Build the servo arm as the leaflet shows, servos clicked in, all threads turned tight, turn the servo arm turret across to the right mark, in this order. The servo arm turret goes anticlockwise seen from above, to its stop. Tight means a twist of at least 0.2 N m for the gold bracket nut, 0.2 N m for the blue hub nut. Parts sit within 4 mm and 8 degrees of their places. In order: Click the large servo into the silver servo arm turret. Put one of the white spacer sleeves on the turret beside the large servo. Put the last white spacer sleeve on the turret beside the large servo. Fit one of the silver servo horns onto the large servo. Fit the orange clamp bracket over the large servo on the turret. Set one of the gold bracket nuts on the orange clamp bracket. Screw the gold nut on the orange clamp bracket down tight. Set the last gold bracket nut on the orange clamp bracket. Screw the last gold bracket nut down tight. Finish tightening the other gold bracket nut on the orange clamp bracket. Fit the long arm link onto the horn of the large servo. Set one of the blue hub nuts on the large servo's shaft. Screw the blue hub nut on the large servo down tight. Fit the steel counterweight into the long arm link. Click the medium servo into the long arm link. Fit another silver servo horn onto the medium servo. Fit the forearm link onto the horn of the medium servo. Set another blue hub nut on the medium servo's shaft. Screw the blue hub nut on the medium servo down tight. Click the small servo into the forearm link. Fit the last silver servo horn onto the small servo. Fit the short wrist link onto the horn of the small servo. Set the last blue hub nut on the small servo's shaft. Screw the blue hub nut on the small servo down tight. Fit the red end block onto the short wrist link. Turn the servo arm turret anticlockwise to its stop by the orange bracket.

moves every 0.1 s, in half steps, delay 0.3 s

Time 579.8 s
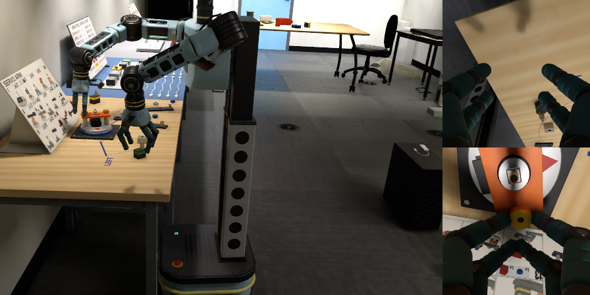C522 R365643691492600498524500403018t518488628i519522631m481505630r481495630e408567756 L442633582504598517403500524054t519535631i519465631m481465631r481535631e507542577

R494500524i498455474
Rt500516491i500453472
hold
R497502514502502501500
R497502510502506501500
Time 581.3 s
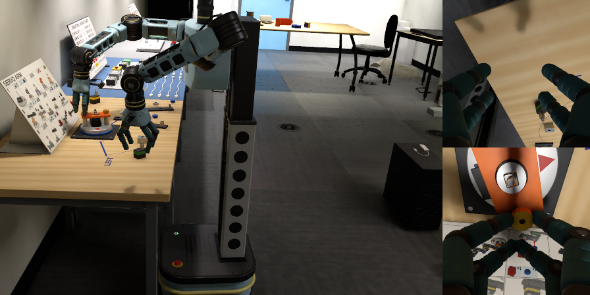C522 R366643692492600498513499401017t518490627i519523632m481505630r481495630e408567757 L442633582504598517403500524054t519535631i519465631m481465631r481535631e506542577

R495502509501516503500
hold
R496502507502510501500
hold
hold
hold
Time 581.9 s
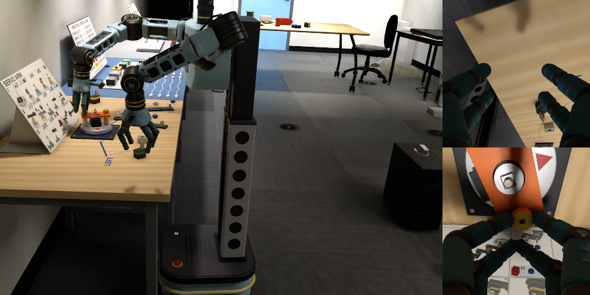C522 R366643693492600499507500400017t518490627i519523632m481505630r481495630e408567757 L442633582504598517403500524054t519535631i519465631m481465631r481535631e506542577

R495502509499510502500
R495502509499516502500
hold
hold
hold
Rt501513495i500455473
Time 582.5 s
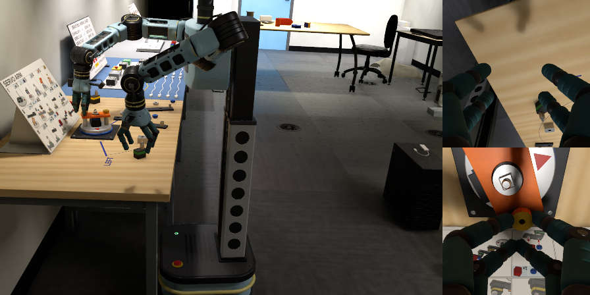C522 R366643693492600500503500400016t518490627i519523632m481505630r481495630e408566757 L442633582504598517403500524054t519535631i519465631m481465631r481535631e506542577

hold
R493506508499502502500
R494506506t500507497i500475490m500480489r500520489
R497504501t500500499i500501500m500499500r500499500
R497504496t500498500i500502500m500502500r500498500
R495504493t500496501i500504500m500504500r500496500
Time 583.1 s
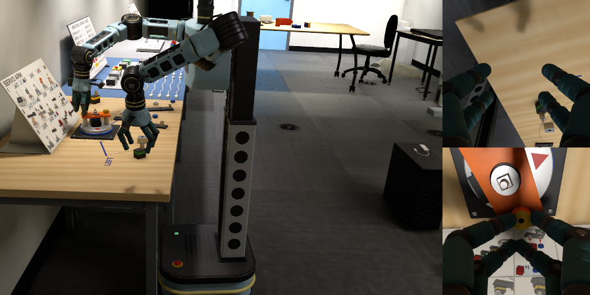C522 R366642693492600500500500400013t518493626i519522632m481505630r481495630e408566756 L442633582504598517403500524054t519535631i519465631m481465631r481535631e506542577

R495504493t500486503i500508499m500515500r500485500
R497504494t500480506i500506499m500517501r500484501
R497506496499492502500t500477506i500500499r500486500
R499502497499478502500i500496499m500508500r500492500
R505498496500460500500t500500501i500495500
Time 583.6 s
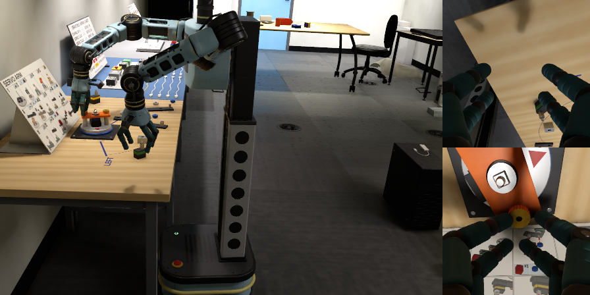C522 R366642692492600500499500400027t519486626i519529632m481514631r481485631e408566755 L442633582504598517403500524054t519535631i519465631m481465631r481535631e506542577

R506498494500444500500t500506500i500497500
R507500492500432500500
R505500491500426500500
R505500491500430500500
R506500494500438500500
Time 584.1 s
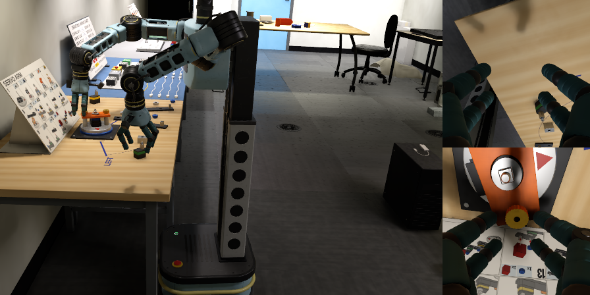C522 R366643690492600498522500402037t519473631i519526631m481525631r481475631e408567755 L442633582504598517403500524054t519535631i519465631m481465631r481535631e507541578

R506500497500454500500
hold
hold
Ri500498499
hold
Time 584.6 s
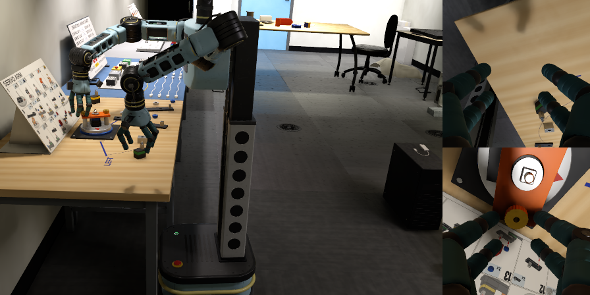C522 R366643689494600495561500421036t519474631i519527631m481525631r481475631e408568755 L442633582504598517403500524054t519535631i519465631m481465631r481535631e507542577

hold
Rt500504500i500499500m500495500r500504500
R501498503
Rt500504500r500504500
Rt500504500i500499500m500495500r500504500
R502498501t500504500i500499500m500495500r500504500
Rt500504500m500495500r500504500
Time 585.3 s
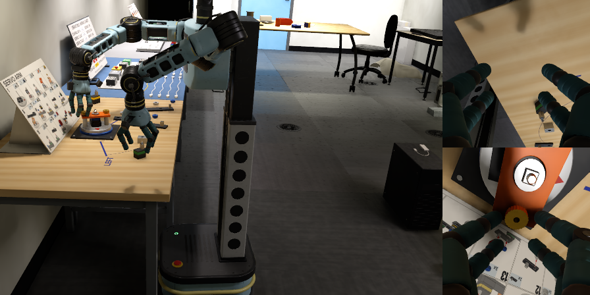C522 R366643689494600495563500422034t519478631i519528631m481521631r481478631e408569755 L442633582504598517403500524054t519535631i519465631m481465631r481535631e507542577

Rt500504500m500495500r500504500
Rt500499500m500495500r500504500
Rm500495500r500504500
Rm500495500r500504500
Rm500495500r500504500
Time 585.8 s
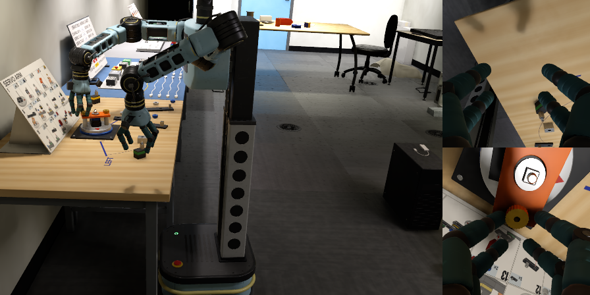C522 R366643689494600495563500422029t519482631i519527631m481515631r481483631e408569755 L442633582504598517403500524054t519535631i519465631m481465631r481535631e507542577

Rm500495500r500504500
Rm500495500r500504500
Rm500496500r500504500
Rr500504500
Rr500504500
